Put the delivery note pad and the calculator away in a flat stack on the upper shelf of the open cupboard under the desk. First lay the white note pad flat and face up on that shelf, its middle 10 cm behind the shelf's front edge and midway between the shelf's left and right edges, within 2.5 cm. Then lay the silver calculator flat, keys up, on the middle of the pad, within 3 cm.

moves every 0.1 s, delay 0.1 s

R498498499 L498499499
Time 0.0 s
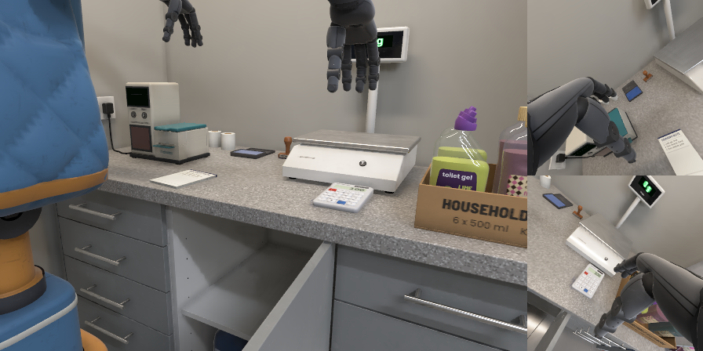C515 R536500412500600500549500587096t517487622i529606624m506607625r482607621e493398346 L445472507500600500452500412096t517513622i529394623m506393625r482393621e359443507

R498498500
R499499501501500499500
R500499504502499499500
R500499506504498499500
R501499508505498498500
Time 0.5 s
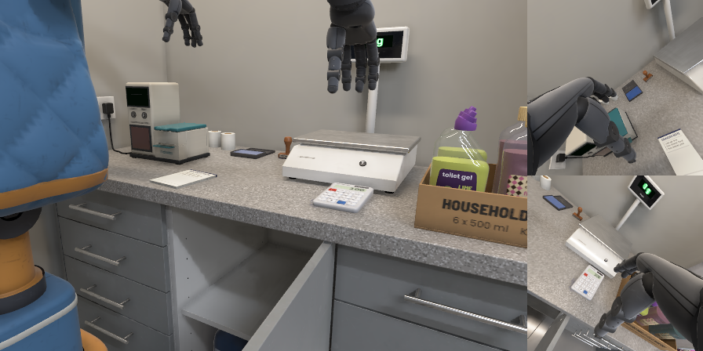C515 R536500414500600502548498588096t517487622i529606624m506607625r482607621e493399346 L445472507500600500452500412096t517513622i529394623m506393625r482393621e359443507

R502500510506499497500
R503500513508499496500
R503500515508499495500
R504500515508499494500e512520490
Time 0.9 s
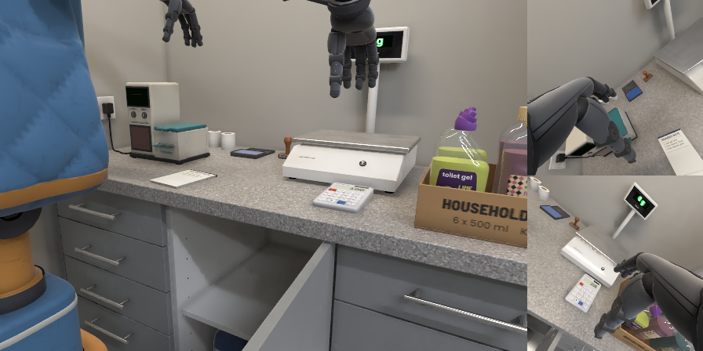C515 R538501419505599513545487588096t517487622i529606623m506607625r482607621e497404342 L445472507500600500452500412096t517513622i529394623m506393625r482393621e359443507

R505501516509499494500e514525488
R507503517509500493500e516530488 L498498500
R508504517508501492500e516531491
R507505516506502493500e515532492
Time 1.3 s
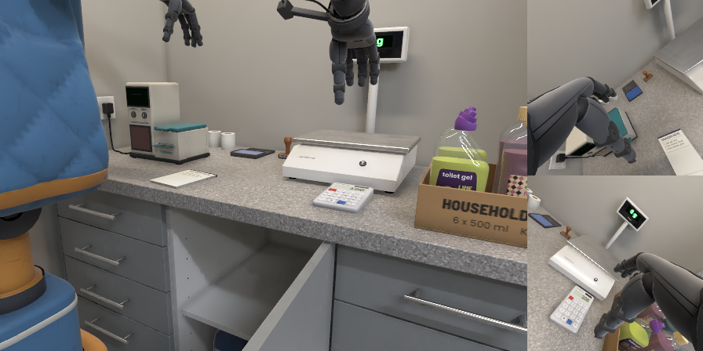C515 R541502427513596524543472586096t517487622i529606623m506607625r482607621e502414338 L445472507500600500452500412096t517513622i529394623m506393625r482393621e359443507

R506506515505503493500e515535493
R504509514503504494500e515537495
R502512513500504495500e515541498 L498499499
R499516513498503496500e514542500
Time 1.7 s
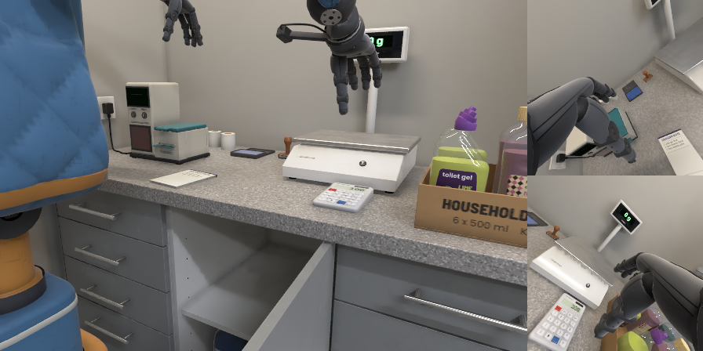C515 R544506434523593529545463582096t517487622i529606623m506607625r482607621e508428335 L445472507500600500452500412096t517513622i529394623m506393625r482393621e359443507

R494519513495502498500e513542504
R490521512493500499500e511543506
R484523513491498501500e510545509
R478524514489495502500e508545512
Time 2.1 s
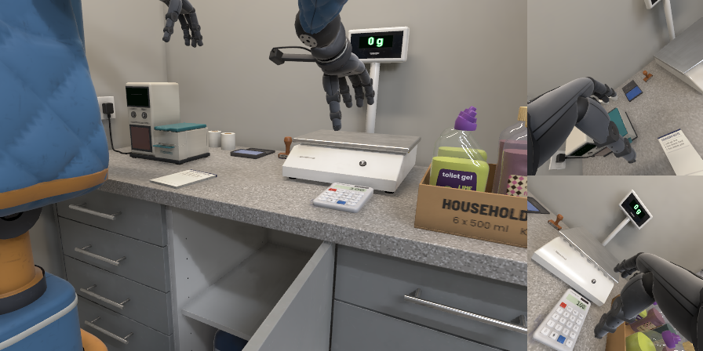C515 R541517440525595519545471584096t517487622i529606623m506607625r482607621e514451337 L445472507500600500452500412096t517513622i529394623m506393625r482393621e359443507

R471524514488492504500
R465523515488489505500
R459520516488485506500
R455516516488482506500
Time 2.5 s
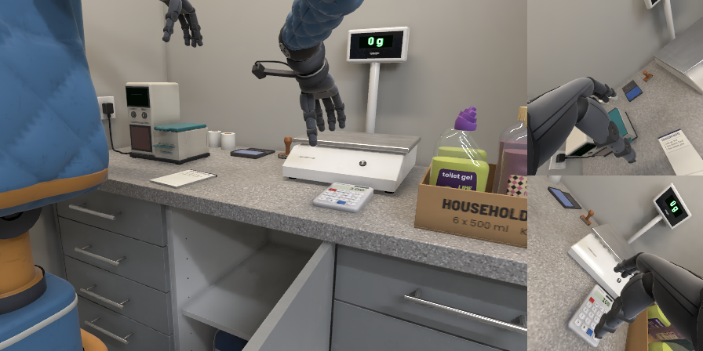C515 R526528446516599504532491594096t517487622i529606623m506607625r482607621e517469344 L445472507500600500452500412096t517513622i529394623m506393625r482393621e359443507

R452512515489479507500e500536525
R449508514490476507500e498535526
R448504513492474507500e497532527
R448499512494473507500e496528528
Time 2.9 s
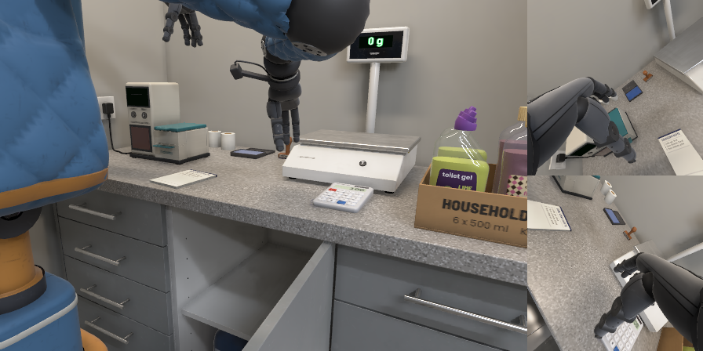C515 R507532451507600494502506600096t517487622i529606623m506607625r482607621e516480352 L445472507500600500452500412096t517513622i529394623m506393625r482393621e359443507

R450495510496472507500e495525528
R453492507498472506500e494522528
R456491505499473505500e494520526
R460490504500474505500e494517525
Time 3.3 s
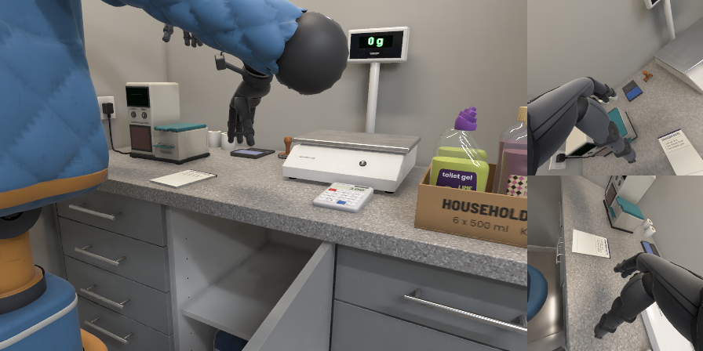C515 R486531455501599490461510591096t517487622i529606623m506607625r482607621e514491363 L445472507500600500452500412096t517513622i529394623m506393625r482393621e359443507

R464489503501476505500e494514522
R468488502502478505500e494512520
R473489500503481504500e494510518
R478490500503484503500e494508515
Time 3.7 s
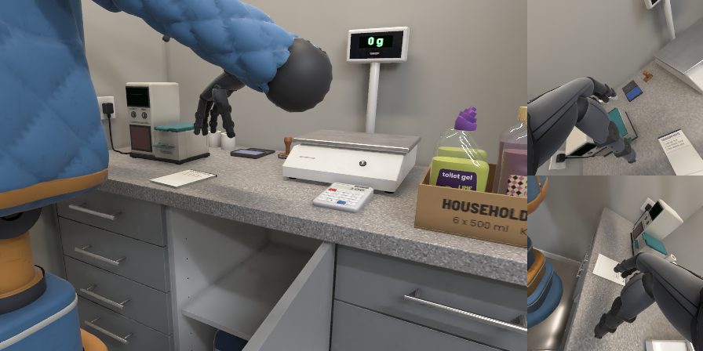C515 R471526456498600492430504572096t517487622i529606623m506607625r482607621e511497373 L445472507500600500452500412096t517513622i529394623m506393625r482393621e359443507

R482491499502487503500e495506513
R487493499501491502500
R491496499501494501500
hold
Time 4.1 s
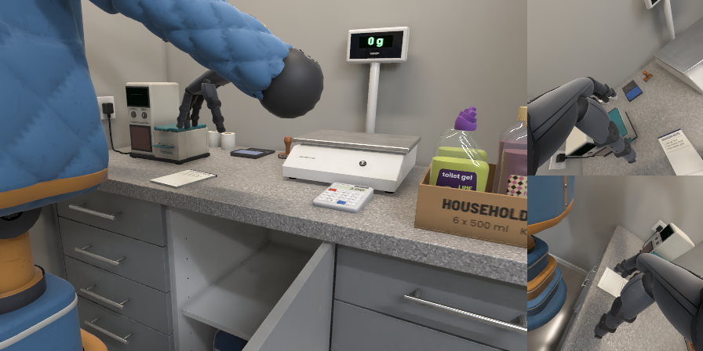C515 R465523456495600495419499558096t517487622i529606623m506607625r482607621e509500378 L445472507500600500452500412096t517513622i529394623m506393625r482393621e359443507

hold
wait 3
R498498499
hold
R498498499
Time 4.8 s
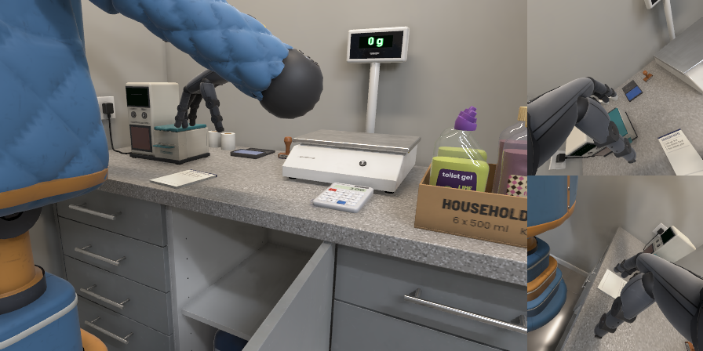C515 R464523456495600495418499557096t517487622i529606623m506607625r482607621e509500378 L445472507500600500452500412096t517513622i529394623m506393625r482393621e359443507

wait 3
Rt500497499i500504498m500502499
Rt500489495i501513493m500508495r500505498
Rt500482490i502519488m500517490r499512493
Rt500480487i502521485m500518487r498520487
Rm500512491r498515489
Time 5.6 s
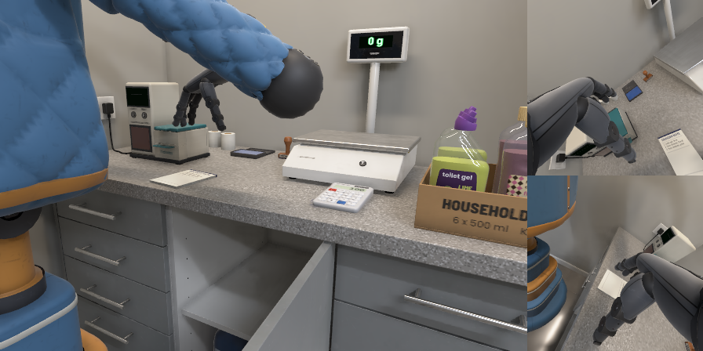C515 R464523456495600495418499557096t517478618i530616619m506615620r482612619e509500378 L445472507500600500452500412096t517513622i529394623m506393625r482393621e359443507

Rt500492493i501507492m500509492
Rr499506494
hold
hold
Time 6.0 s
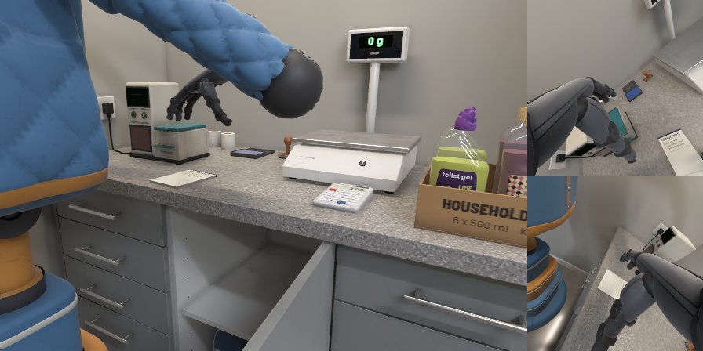C515 R464523456495600495418499557096t517463607i532629607m506630608r480628606e509500378 L445472507500600500452500412096t517513622i529394623m506393625r482393621e359443507

R493505508t500502501i500498502m500497502r500496503
R487511518t500506505i499492507m500491507r501490508
R481516526t500511509i499489510m500488510r501488510
R479520531t500511508i499489509m500489509r501490508
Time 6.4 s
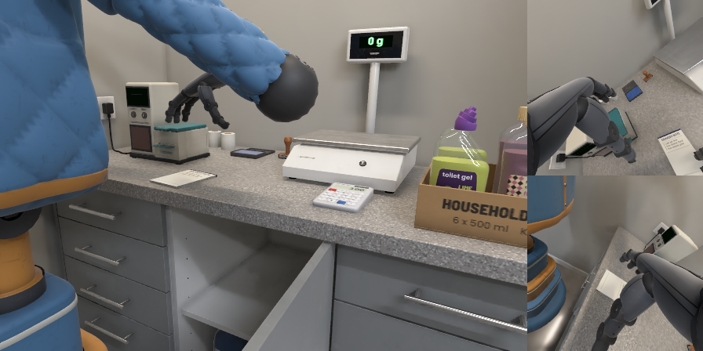C515 R462526460495600495418499557096t517465608i531627609m506627610r480626608e507502382 L445472507500600500452500412096t517513622i529394623m506393625r482393621e359443507

R477522533t500505505i499495504m500495504r501495504
R477521533i499495503m500496503r500497502
R478521532t500500501m500498501
R480520530t500503500
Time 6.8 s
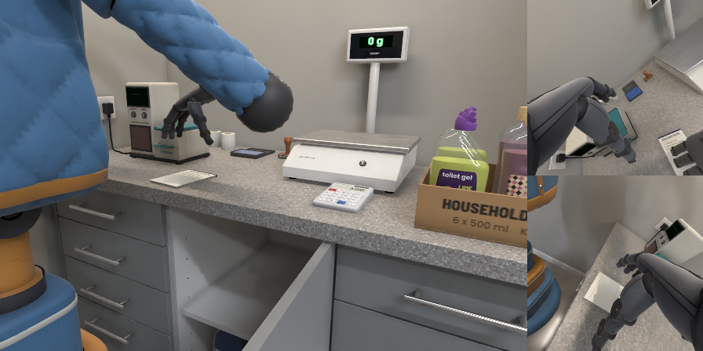C515 R452535474495600494418499557096t517476617i530617617m506618619r481617616e499507396 L445472507500600500452500412096t517513622i529394623m506393625r482393621e359443507

R484515523t500501499
R488509515
R494504507
hold
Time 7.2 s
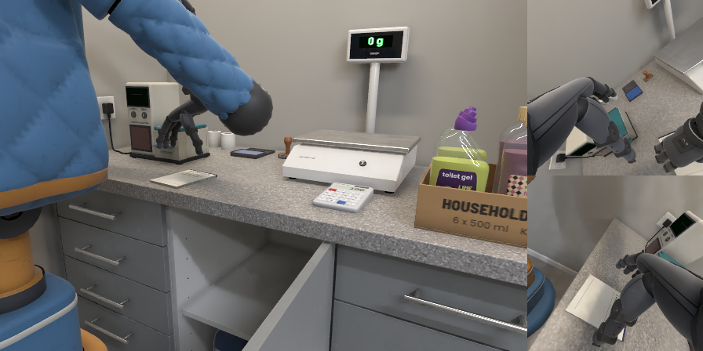C515 R445543484495600494418499557096t517478617i530615618m506616619r481616616e492510405 L445472508500600500452500412096t517513622i529394623m506393625r482393621e359443507

hold
hold
hold
R503511504500499500500
